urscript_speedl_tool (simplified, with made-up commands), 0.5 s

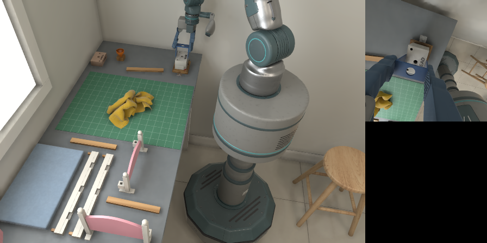R 70 843 1266, -2 99 -11, 99 0 -17, 63. Base. Camera 958, 3 73 68, 100 -5 0

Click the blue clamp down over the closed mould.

speedl(in_tool([0.002, 0.000, 0.025, 0.00, 0.00, 0.00]), a=5)
rq_move(104)
set_base([0.000, 0.000, 0.000])
